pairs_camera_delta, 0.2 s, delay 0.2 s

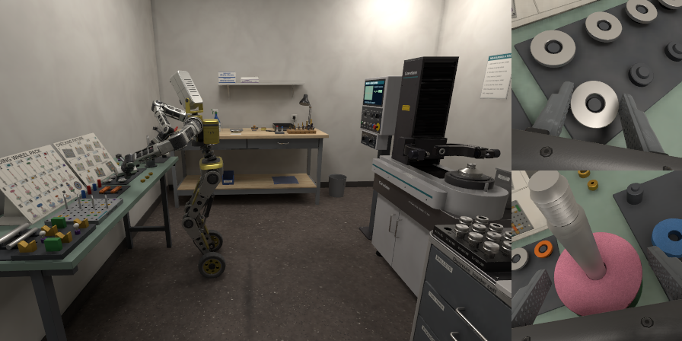R -780 -159 2033, -76 59 27, 12 -27 96, 106. L -811 47 1678, -56 48 67, 68 -20 71, 51. Base. Camera 501, 0 -96 -27

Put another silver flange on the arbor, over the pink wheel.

R: position x=+13 y=-24 z=-9 rotation rx=+0.0 ry=-0.6 rz=-0.7 | L: position x=+1 y=-33 z=+1 rotation rx=+0.0 ry=-1.0 rz=-0.3 grip=-10 | base forward=+0 left=+0 turn_left=+0.0
